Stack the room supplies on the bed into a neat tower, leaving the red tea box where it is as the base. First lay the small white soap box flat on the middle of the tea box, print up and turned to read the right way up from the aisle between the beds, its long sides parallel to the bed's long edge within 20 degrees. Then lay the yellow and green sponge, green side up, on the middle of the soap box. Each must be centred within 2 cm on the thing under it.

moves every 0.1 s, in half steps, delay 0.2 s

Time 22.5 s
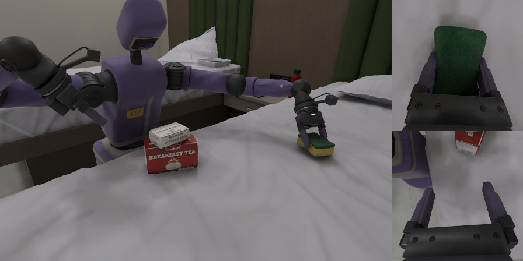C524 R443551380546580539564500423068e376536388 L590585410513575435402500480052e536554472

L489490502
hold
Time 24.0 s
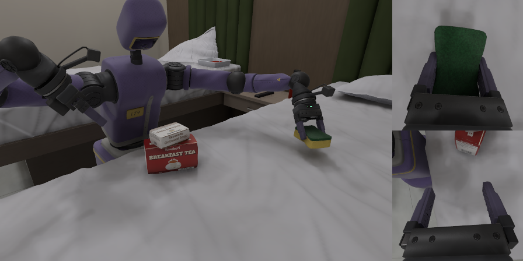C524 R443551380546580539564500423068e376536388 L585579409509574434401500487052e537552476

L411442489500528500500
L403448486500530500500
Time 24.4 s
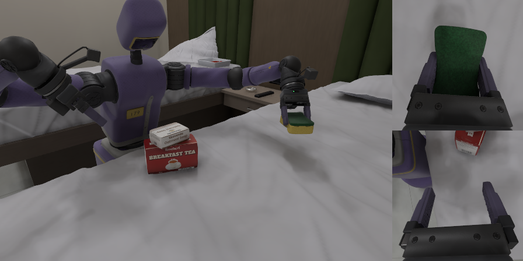C524 R443551380546580539564500424068e376536388 L568566407497575433400501505052e537549481

L395468486500530502500
L393472486500530502500
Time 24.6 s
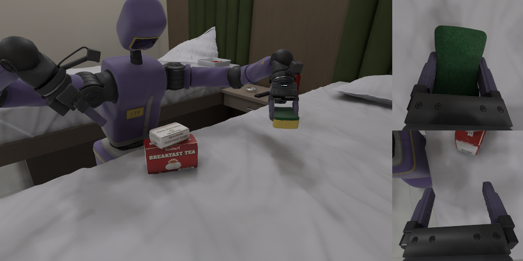C524 R443551380546580539564500424068e376536388 L557562405490575434401501516052e538549482

L393476486500530502500
L393480486500530502500
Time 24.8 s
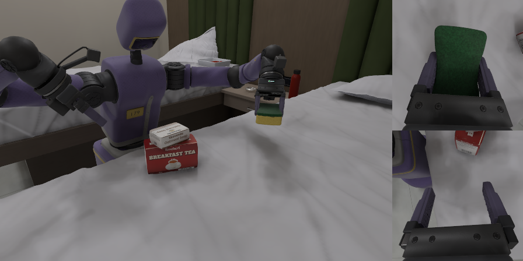C524 R443551380546580539564500424068e376536388 L546558403483575436404501527052e538548482

L391484486500530502500
L389488487500532502500
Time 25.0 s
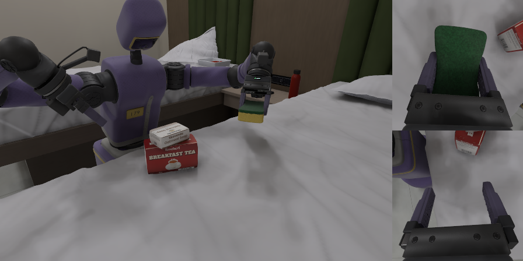C524 R443551380546580539564500424068e376536388 L534556402476575438407501537052e537548480

L391492488500530502500
L391496488500530500500
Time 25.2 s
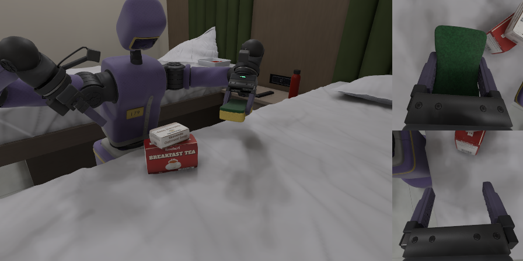C524 R443551380546580539564500423068e376536388 L522555400469575441412500547052e537547477

L391500488500530500500
L393506488500530502500e486498451
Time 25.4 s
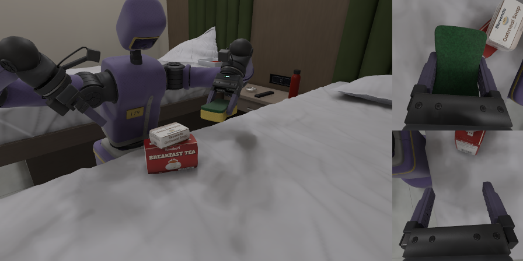C524 R443551380546580539564500423068e376536388 L510554398463575445418500557052e537547473

L397512487500528502500e482500448
L415516490500522502500
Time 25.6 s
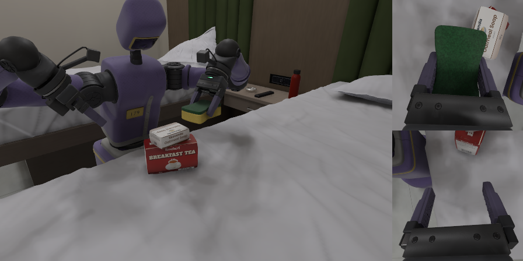C524 R443551380546580539564500423068e376536388 L498555397457575450425500566052e535547468

L434518495498516502500
L456520497
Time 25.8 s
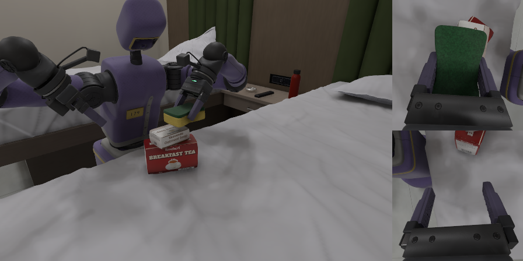C524 R442551380546580539564500423068e376537388 L488556395452575455431500573052e533546462

L474520500500504502500
L488516500
